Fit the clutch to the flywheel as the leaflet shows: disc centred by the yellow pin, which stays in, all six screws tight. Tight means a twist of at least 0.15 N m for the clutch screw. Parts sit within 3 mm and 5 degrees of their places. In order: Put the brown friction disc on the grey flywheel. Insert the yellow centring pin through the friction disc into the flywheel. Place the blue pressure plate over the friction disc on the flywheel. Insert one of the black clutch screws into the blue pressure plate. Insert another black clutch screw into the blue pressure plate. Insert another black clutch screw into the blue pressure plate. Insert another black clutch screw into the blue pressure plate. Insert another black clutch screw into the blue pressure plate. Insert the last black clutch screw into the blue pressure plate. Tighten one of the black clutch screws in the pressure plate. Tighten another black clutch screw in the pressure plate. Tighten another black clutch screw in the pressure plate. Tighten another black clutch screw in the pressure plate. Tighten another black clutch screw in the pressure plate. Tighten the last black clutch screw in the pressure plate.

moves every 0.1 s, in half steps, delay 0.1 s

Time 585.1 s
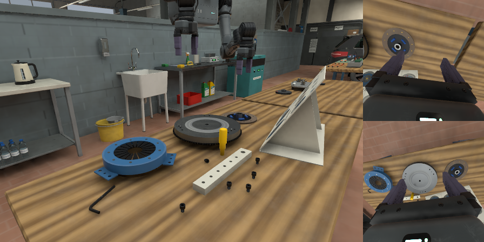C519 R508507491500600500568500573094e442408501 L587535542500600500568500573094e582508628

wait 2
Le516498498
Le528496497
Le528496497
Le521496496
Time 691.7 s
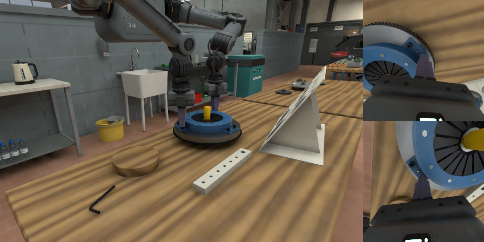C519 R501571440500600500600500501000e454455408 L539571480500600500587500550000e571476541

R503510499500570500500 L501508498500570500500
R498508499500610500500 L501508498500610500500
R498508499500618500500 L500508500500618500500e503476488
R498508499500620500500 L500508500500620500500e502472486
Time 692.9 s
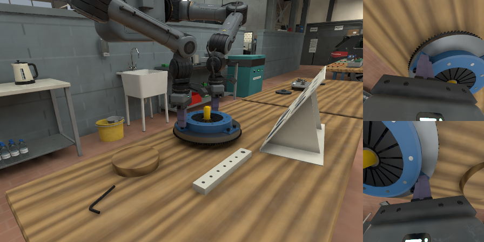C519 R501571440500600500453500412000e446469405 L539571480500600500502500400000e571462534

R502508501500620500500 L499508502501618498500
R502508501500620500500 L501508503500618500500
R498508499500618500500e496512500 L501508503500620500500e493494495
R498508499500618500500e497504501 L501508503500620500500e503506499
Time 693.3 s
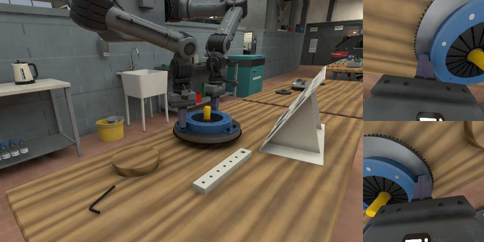C519 R502571440500600501404500471000e443475406 L539572480500600500432500427000e569456530

R497508501500618500500e499502502 L501508503500620500500e503506499
R497508501500618500500e499504502 L501508503500618500500e503506499
R499508502500618500500e499508502 L501508503498618499500e499500497
R499508502500618500500e502504501 L503508503498618499500e494498498
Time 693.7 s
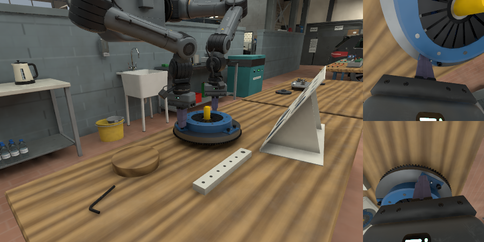C519 R502572439501600500424500565000e443475406 L539572480499600500402499519000e569456530

R499508502500618500500e502502501 L504508502500620500500e498506499
R499508502502618501500e502500501 L504508502500620500500e500508500
R501508503502618501500e497510501 L502508501500618500500e496504498
R501506503500618500500e494522504 L502506501499618497500
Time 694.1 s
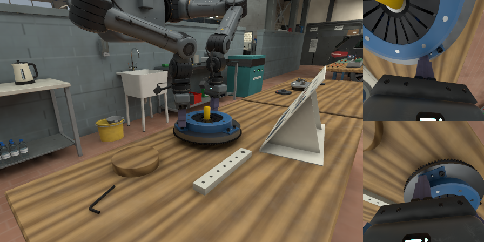C519 R501572439500600500502500600000e443475406 L539572480499600500453499588000e569456530

R502504501500612500500 L502504501498612499500
R502504501501570498500 L502504501500570500500
R502504501501524498500 L503504499500526500500
hold
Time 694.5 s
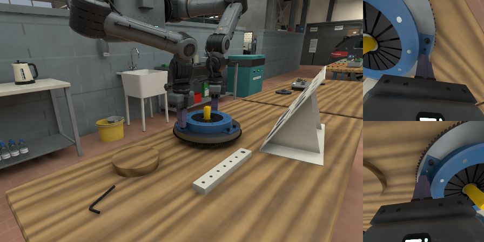C519 R501572440500600500569500573000e442479406 L539572480500600500524500597000e568452527

R502502501500502500500
hold
hold
R500498500500450500500e504480495 L502498501500452500500
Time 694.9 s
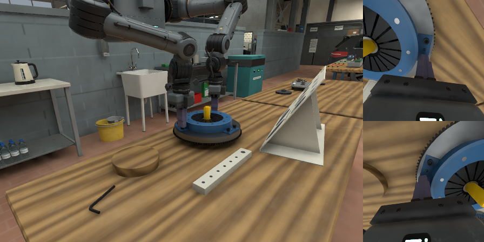C519 R501572440500600500570500571000e442479406 L539572480500600500526500597000e568452527

R500494500500400500500e515450491 L504494502500402500500
R500494500500384500500 L503496503500386500500
R498498499500384500500e510464496 L500500500501384498500
R497500501500384500500 L497500501500382500500
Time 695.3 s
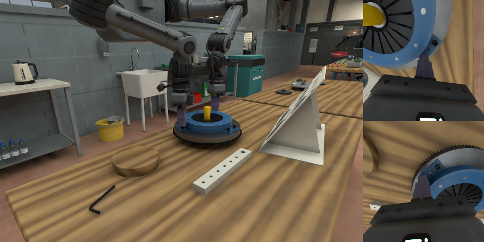C519 R501571439500600500529500596000e444472405 L539571481499600500479500598000e570456531

R501500498500384500500 L498500499500382500500
R502500501500384500500 L502502501500384500500
R500500500500384500500 L500502500500384500500
R498500499500382500500 L500500500500384500500
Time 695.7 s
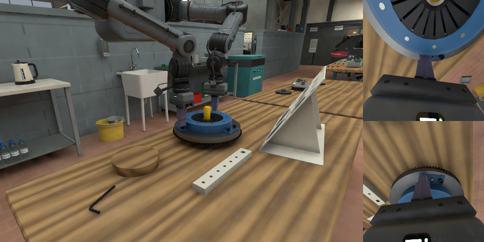C519 R501571440500600500435500576000e447466405 L539571481500600500406500534000e571463535

R500500500500382500500 L500500500501384498500e501520509
R500500500500384500500 L500500500501384498500
R500500500500384500500e516468504 L498500499500384500500
R500500500500384500500 L500502500500384500500
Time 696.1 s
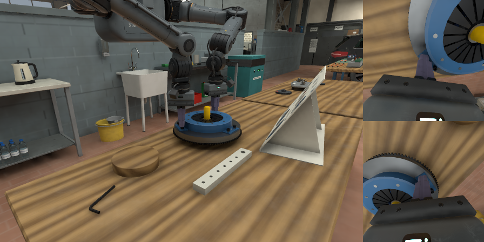C519 R501571439500600500400500497000e449461406 L539571481500600500414500449000e571469538

R502500501500384500500 L500502500500384500500
R500500500500384500500 L500500500500382500500e497502501
R500500500500384500500e500498500 L500500500500382500500
R501500498500384500500e493510497 L501500498500384500500e499496497
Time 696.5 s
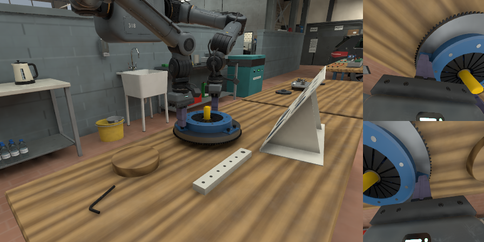C519 R501571440500600500439500421000e453454408 L539571481500600500486500401000e571474540

R496502500500382500500e498504499 L498502504500384500500e499496497
R503498499500382500500e500500500 L501498498500384500500e499496497
R501502498500384500500 L500502500500384500500e499502497
R502500501500384500500e500500500 L500500500500384500500e499498497
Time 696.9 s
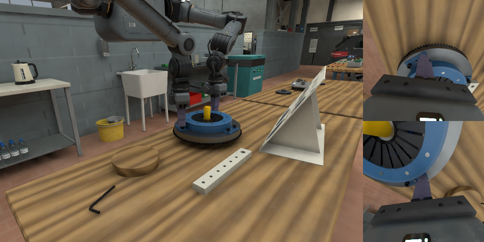C519 R501571439500600500524500403000e453456407 L539571481500600500568500427000e571474540

R502500501500384500500e498506499 L501500498500384500500e499498497
R499502502500384500500e498504499 L500500500500382500500e498504499
R502500501500384500500 L498502499500382500500e501496498
R502502501500382500500 L498504499500384500500
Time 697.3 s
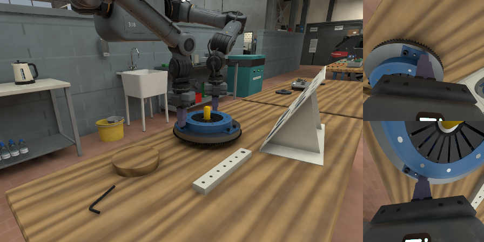C519 R501571440500600500590500457000e453456407 L539571481501600500600500507000e571473540

R501506498500398500500 L501506498500400500500
R498508499500482500500 L500508500500482500500e499506502
R497508501500572500500 L500508500500570500500e501484492
R499508502500610500500 L500508500500610500500e501478487
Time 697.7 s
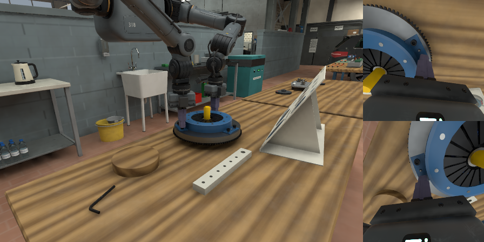C519 R501572439500600499598500519000e455452409 L539572480500600500576500564000e571475540

R499508502502618501500 L499508502500618500500e501476487
R501508503502618501500 L499508502500618500500e500474485
R501508503500620500500 L499508502500618500500e498484488
R502508501498620499500 L499508502500620500500e498490490
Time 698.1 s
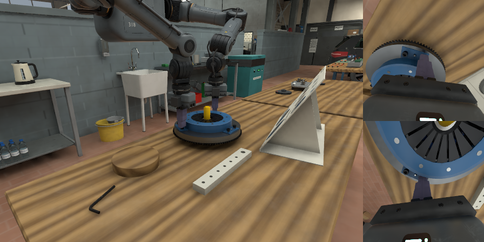C519 R501572439499600500582501443000e451459407 L539572480500600500600500490000e571469537

R502508501498620499500 L499508502500620500500e497482486
R502508501501620498500 L499508502500620500500e496478483
R502508501501620498500e486528498 L501508503500618500500e496474483
R500508500500620500500e489522500 L501508503500618500500e495472481
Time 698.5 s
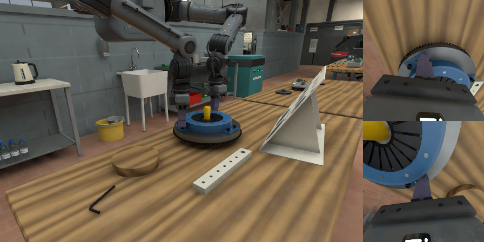C519 R501572440499600500496500400000e448466406 L539572480500600500545500411000e571464535

R500508500500618500500e489526500 L501508503501618498500e493474480
R500508500500618500500 L501508503499620497500e490474476
R500508500500620500500 L501508503500620500500e495478487
R498508499500620500500 L501508503500618500500e497492492
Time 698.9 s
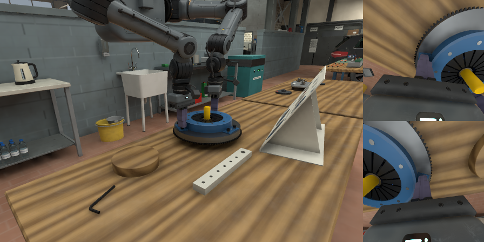C519 R502572440500600501427500432000e445471405 L539572480500600500470500405000e570458531

R498508499500618500500 L502508501500618500500e500502500
R498508499500620500500e498510504 L502508501500620500500e499504497
R497508501500620500500e500502504 L502508501500618500500e500506500
R499508502500618500500e501502503 L502508501498618499500e500506500
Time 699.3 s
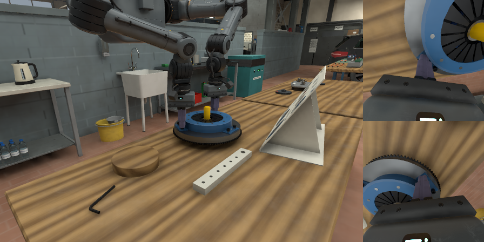C519 R502572440501600500403500525000e443475405 L539572480499600500403499475000e569456530

R499508502502618501500e501506503 L502508501498618499500e499502497
R499508502502620501500e499506502 L502508501500618500500e499502497
R499508502500620500500e499504502 L502508501500620500500e503510499
R501508503500618500500e502504501 L502508501500620500500e501510503
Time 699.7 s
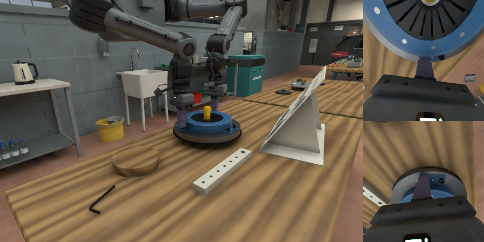C519 R501572439500600500449500586000e443475406 L539572480500600500413500550000e569456529

R502508501500618500500e502502501 L502508501500618500500e499504497
R502506501501620498500e496508500 L500506500500618500500
R502504501501612498500 L500504500500610500500
R502502501500570500500 L500504500500570500500
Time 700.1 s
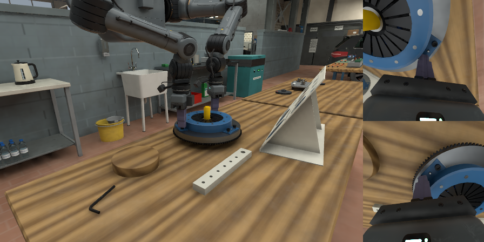C519 R501572440500600500545500589000e443475406 L539572480500600501495499600000e569455529

R502502501500526500500 L500504500500526500500
hold
hold
R501498498500452500500 L502498501500454500500
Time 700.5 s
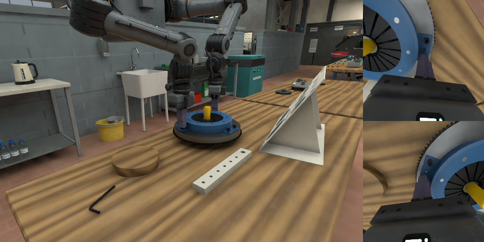C519 R501572440500600500570500571000e442478406 L539572480500600501526499597000e568453527

R499494497500406500500 L501494503498406499500
R498494499501390498500e503470493 L501496503498390499500
R497498501500388500500 L499500502500390500500
R500500500500388500500 L500500500500388500500
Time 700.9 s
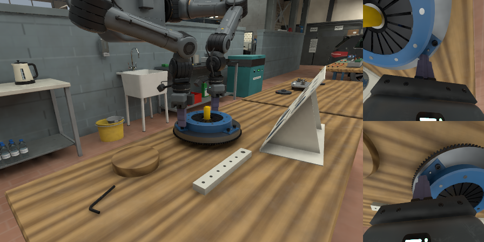C519 R501571439500600500531500595000e443474405 L539571481500600500480500598000e570457531

R502500501500388500500 L500500500500388500500
R500500500500388500500e510470498 L500500500500388500500
R500500500500390500500 L500502500500390500500
R500500500500390500500 L501502498500390500500
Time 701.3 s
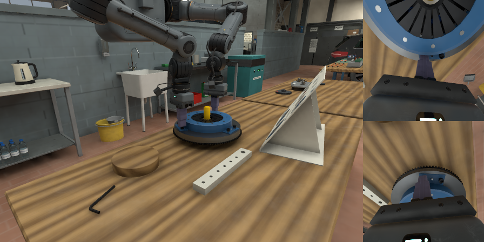C519 R501571440500600500440500580000e445468405 L539571481500600500408500540000e571464535

R500502500500388500500e514474502 L500500500500388500500e500522511
R500500500500388500500 L500500500500388500500
R500500500500388500500 L500500500500388500500
R498500499500388500500e516468504 L500500500501388498500
